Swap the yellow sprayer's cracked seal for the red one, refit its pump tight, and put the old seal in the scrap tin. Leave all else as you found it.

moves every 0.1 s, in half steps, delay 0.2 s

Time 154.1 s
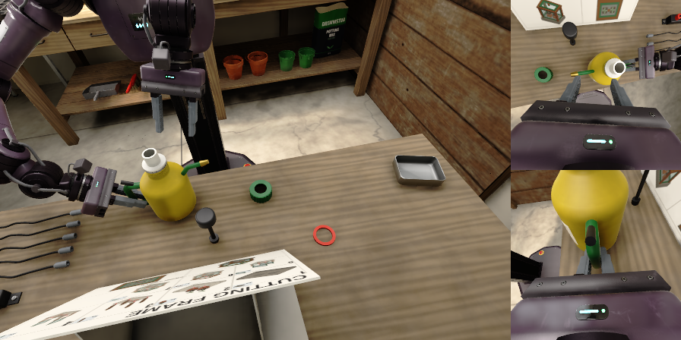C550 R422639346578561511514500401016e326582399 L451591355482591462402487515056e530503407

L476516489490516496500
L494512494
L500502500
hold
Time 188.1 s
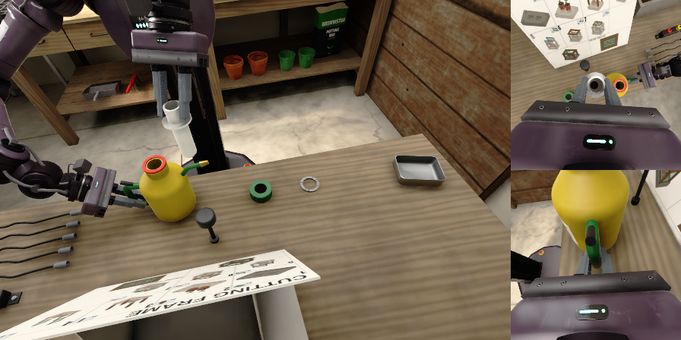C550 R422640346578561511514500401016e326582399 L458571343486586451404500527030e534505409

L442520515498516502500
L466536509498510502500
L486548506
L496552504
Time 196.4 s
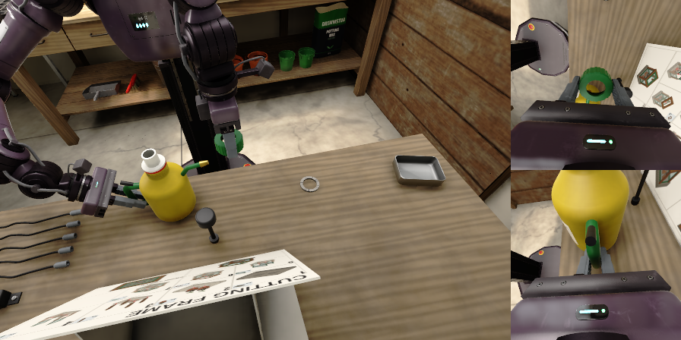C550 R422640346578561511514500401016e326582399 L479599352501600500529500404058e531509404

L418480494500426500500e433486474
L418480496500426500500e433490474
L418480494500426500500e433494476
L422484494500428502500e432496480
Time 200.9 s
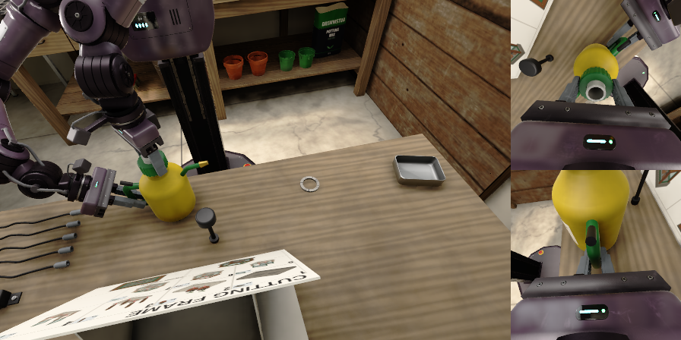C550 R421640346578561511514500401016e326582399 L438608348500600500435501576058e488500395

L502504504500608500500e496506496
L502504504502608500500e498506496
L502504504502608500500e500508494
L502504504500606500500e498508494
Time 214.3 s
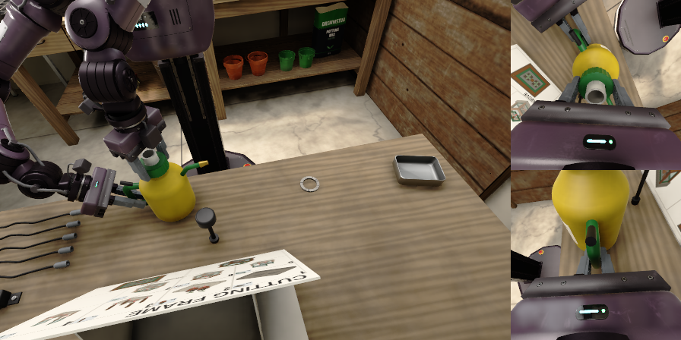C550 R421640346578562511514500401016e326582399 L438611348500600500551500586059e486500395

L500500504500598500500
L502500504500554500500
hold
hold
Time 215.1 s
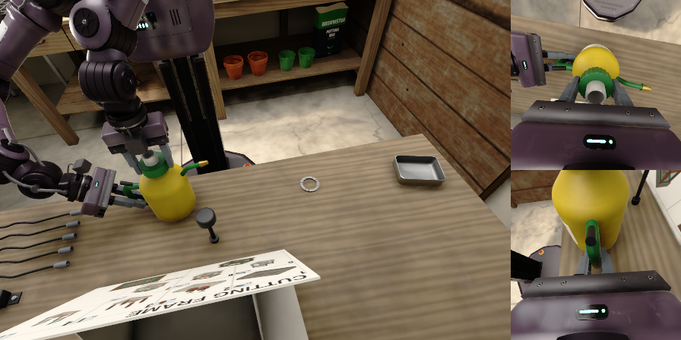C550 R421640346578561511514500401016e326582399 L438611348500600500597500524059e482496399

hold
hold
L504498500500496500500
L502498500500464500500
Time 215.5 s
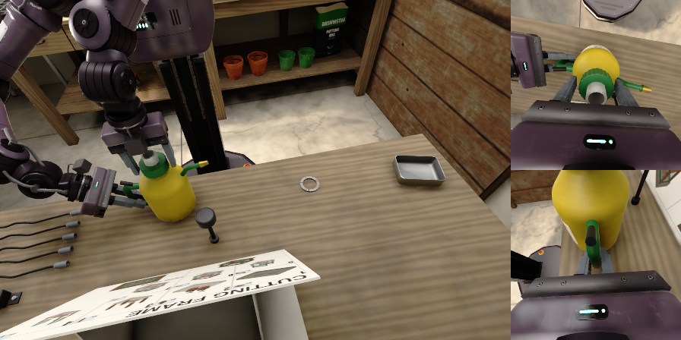C550 R421640346578561511514500401016e326582399 L438611348500600500597500523071e481497399

L502498502500420500500e531526477
L502498502500398500500e543538469
L504498502500394500500
L502498502500394500500
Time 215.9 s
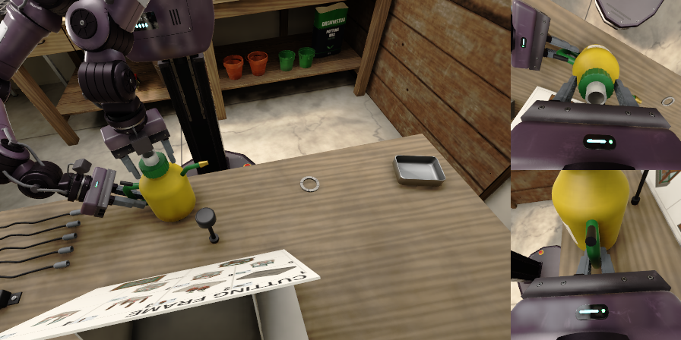C550 R421640346578561511514500401016e326582399 L438611348500600500580500560071e485499396

L500498502500394500500
L500500504500394500500
L502500504498394500500
L502498502500394500500
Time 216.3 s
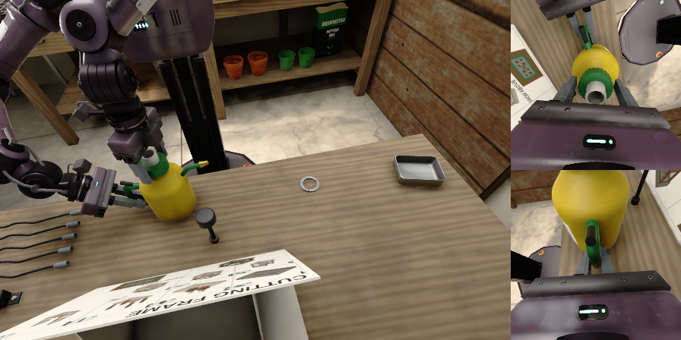C550 R421640346578561511514500401016e326582399 L438611348500600500511500599071e492506392

L502498502500394500500
L502498502500394498500
L502498502500394500500e502522490
L502500502500394500500
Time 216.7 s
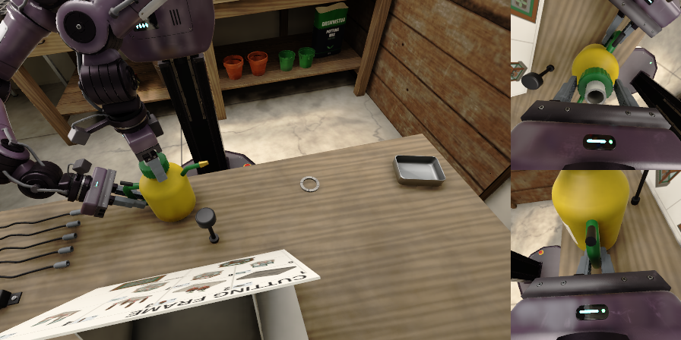C550 R421640346578561511514500401016e326582399 L438611348500600500435500576071e496513388

L500500504500396500500
L502500504500394500500e502518494
L502498502500394500500e496500500
L502496502500394500500e496498500
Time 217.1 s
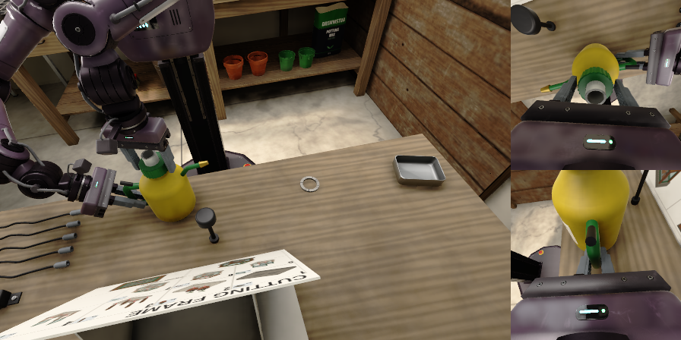C550 R421640346578561511514500401016e326582399 L438611348500600500400500505071e498518386

L502498504500394500500e494500498
L502500504500394500500e494502498
L502500502500396500460e494504498
L502498502500430500460
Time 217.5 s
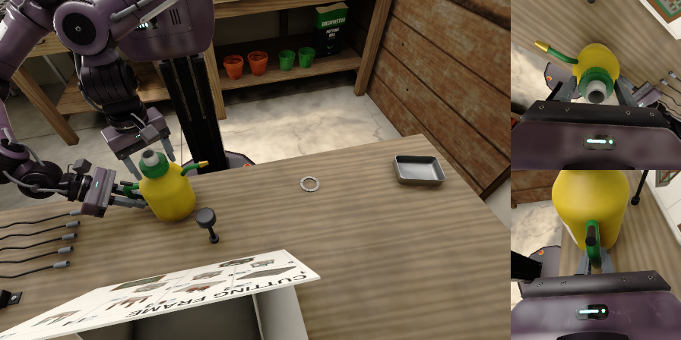C550 R421640346578561511514500401016e326582399 L438611348500600500428500431071e499518386

L502498502500474500460
L502498502500496500460
L502498504500500500490
L502498504500500500490
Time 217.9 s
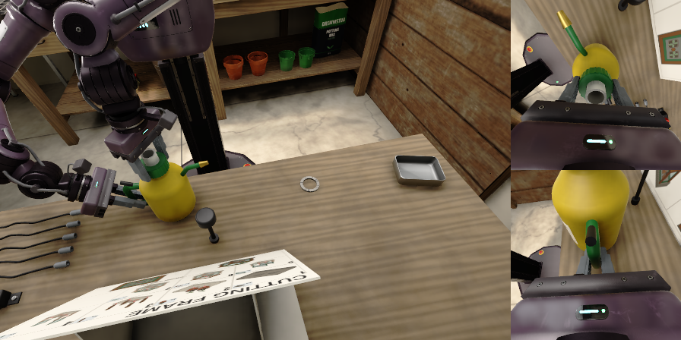C550 R421640346578561511514500401016e326582399 L438611348500600500462500407059e499519386

L502500504500504500490
L502500504500538500500
L502500504500584500500
L502500504500606500500e480470509
L500500504500610500500
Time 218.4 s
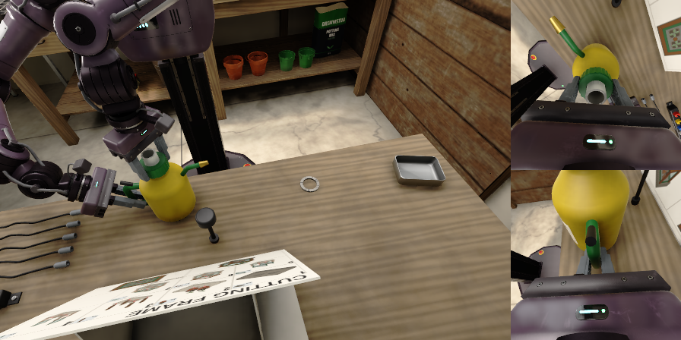C550 R421640346578561511514500401016e326582399 L438611348500600500444500417058e498518386

L500500502500610500500
L502500502500610500500
L502500502500610500500e478472513
L500500504500612502500
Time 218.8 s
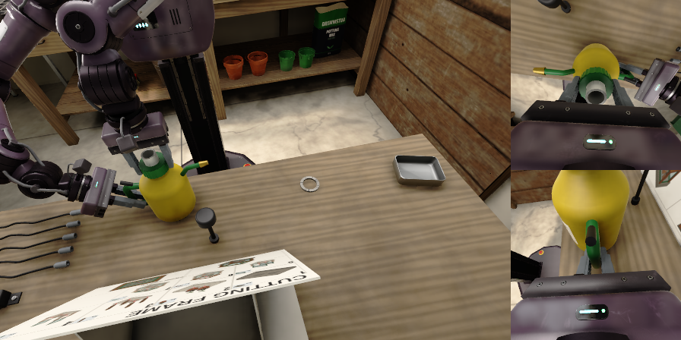C550 R421640346578561511514500401016e326582399 L438611348500600500401500487058e495511389

L500500504500610502500
L500500504500610502500
L500500504500610502500
L500500504500612502500e488492506
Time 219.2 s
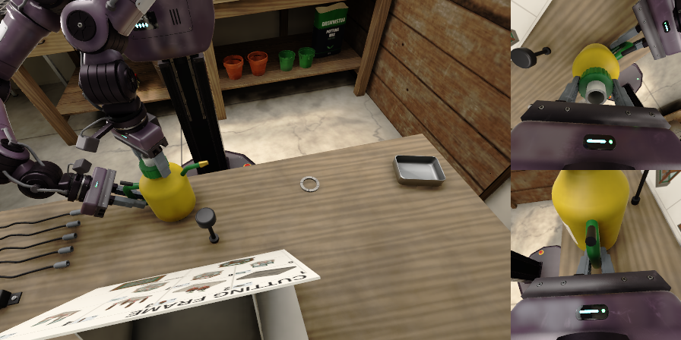C550 R421640346578561511514500401016e326582399 L438611348500600500425500566058e491505392

L500500504500612502500e498504498
L502500502500606502500e500506496
L502500502500572502500
L500500502500528500500
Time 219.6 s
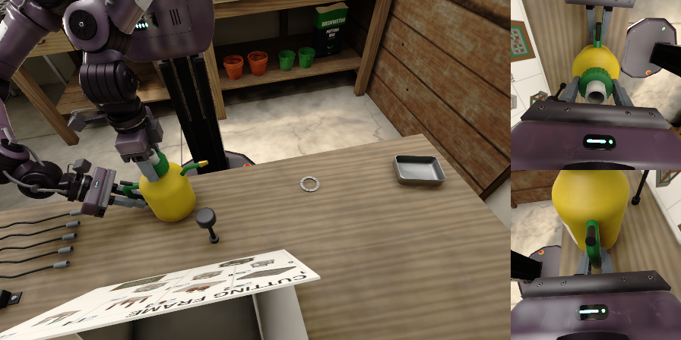C550 R421640346578561511514500401016e326582399 L438611348500600500500500600058e488502394

hold
hold
L502500504500512502500
L502500504500524502500e502508494
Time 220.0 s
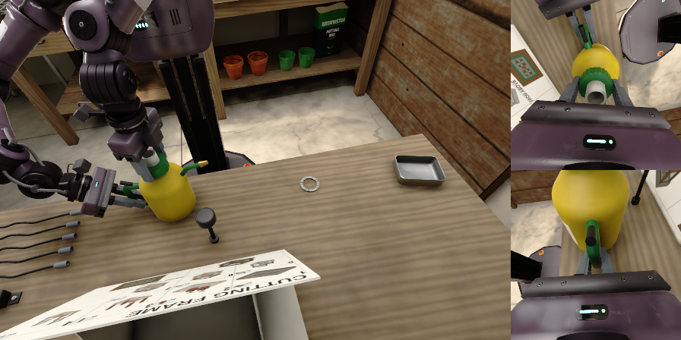C550 R421640346578561511514500401016e326582399 L438611348501600500522500598058e487501394

L500500504500530500500e504512492
L500500502500530500500
L502500502500528502500
L502500504500528502500e500506496
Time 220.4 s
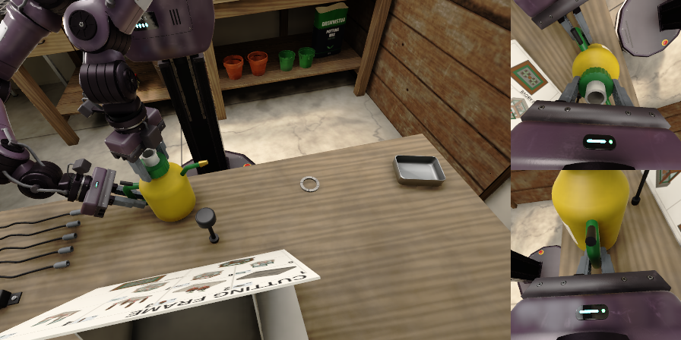C550 R421640346578561511514500401016e326582399 L438611348501600500539500592058e488502394

L500500504500530500500e502510492
L500500502502532500500
L502500502502532502500
L502500504500530500500
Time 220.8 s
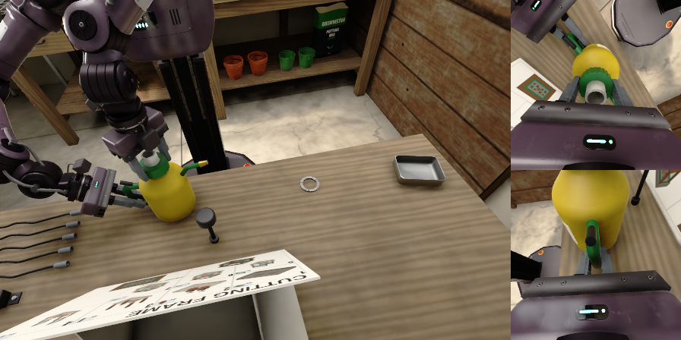C550 R421640346578561511514500401016e326582399 L438611348500600500558500581058e488502394

L500498506500524500500
R502498502500500500500 L502498502500494500500
hold
R502498500
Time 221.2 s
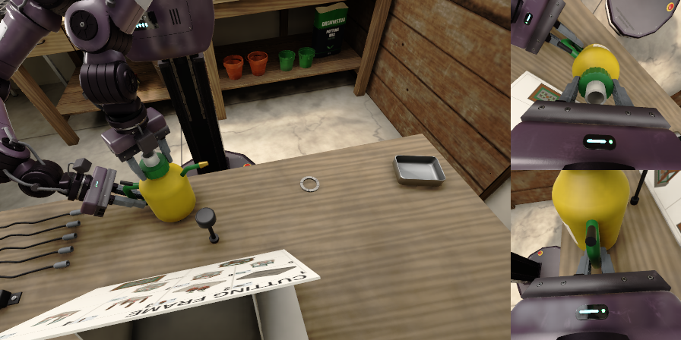C550 R421640346578561510513500401016e326582400 L438611348500600499570500571058e487501395

hold
hold
L502498502500496500518
hold
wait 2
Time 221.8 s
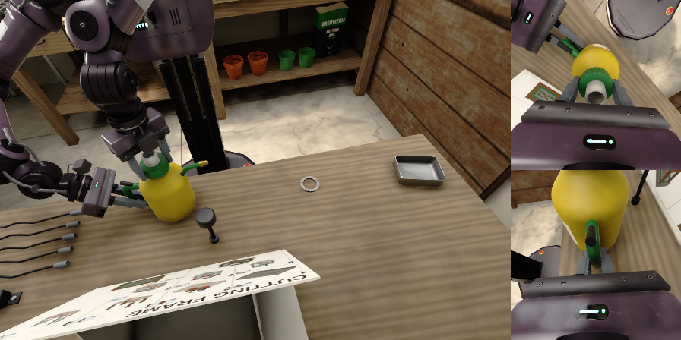C550 R421640346578562511514500401016e326582399 L438611348500600500568500574058e488501394

hold
hold
L500494502
L502476502
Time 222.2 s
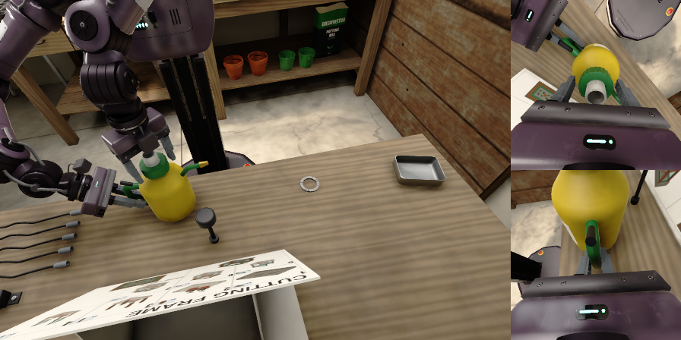C550 R421640346578562510513500401016e326582399 L438611348500600500567500574076e488501394

L502452502498498500500
L506430502498492500500
L512424498496482502500
L520442493490462504500
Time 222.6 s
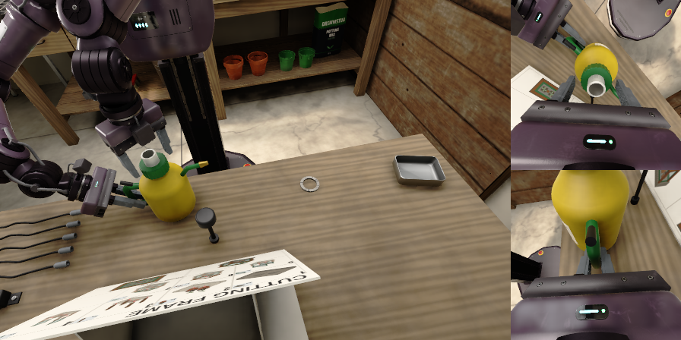C550 R421640346578562510513500401016e326581399 L438604348500600499565501576076e488499396

L532466485486440506490
L541486479484424510500
L545498477482416514500
L545502479480414517500
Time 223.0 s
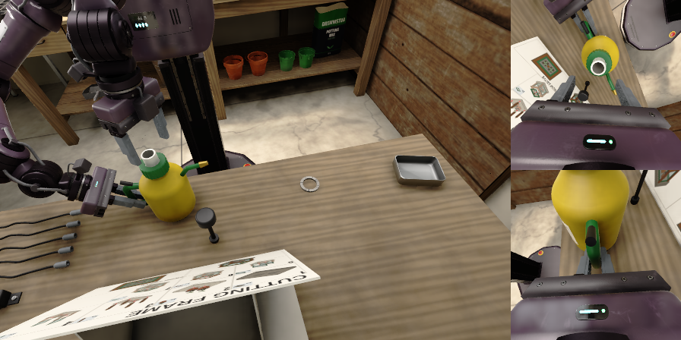C550 R421640346578562510513500401016e326582399 L443593345498600490535510593076e496494401

L545500479479414521500
L545500479481414524500e554520503
L545500477483416528500e552520505
L545502477483416532500e556526505
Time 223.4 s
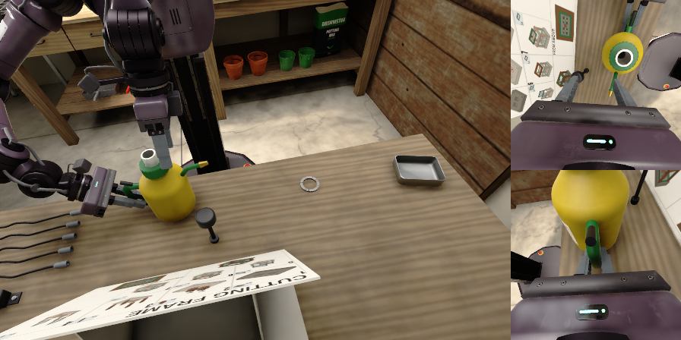C550 R421640346578562510513500401016e326581399 L453593339495596474468524592066e510498401

L545502479483418536500e556530507
L543504479485424538500
L539510479485430538500
L530532481489444530500
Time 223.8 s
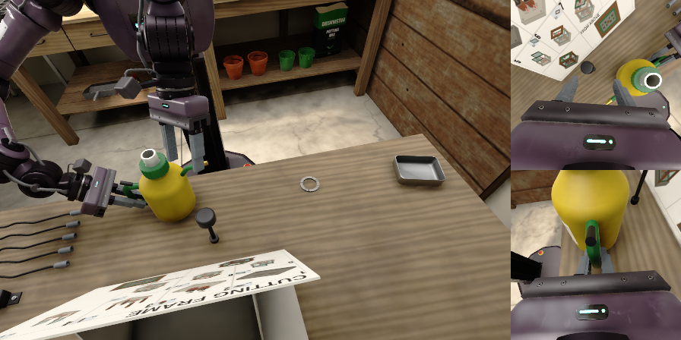C550 R421640346578562510513500401016e326581399 L463594334493591458416517551066e523503403

L520552483491462522500
L510564484496482512500
L502564488498494504500
L500550494e489524480
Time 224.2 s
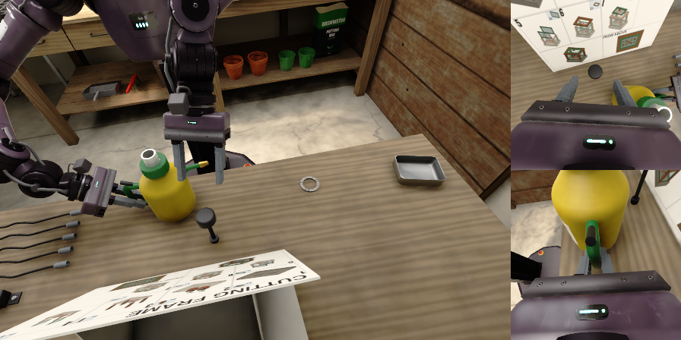C550 R421640346578562510513500401016e326581399 L468603329492586449401501516066e531512402

L500532498e488514486
L500516500
hold
hold
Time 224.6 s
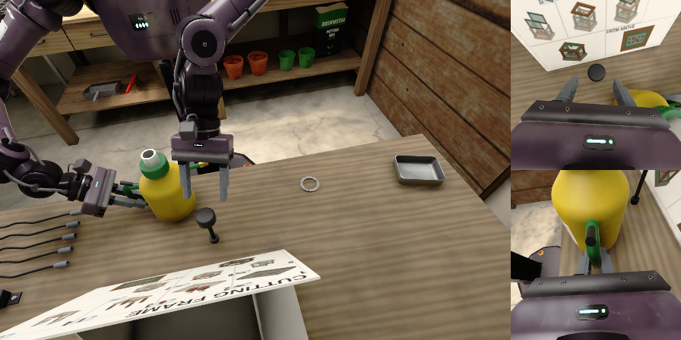C550 R421640346578562510513500401016e326581399 L468613327493585448401500514066e530517398

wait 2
L500514492
L497530480
L495540476
L497540476
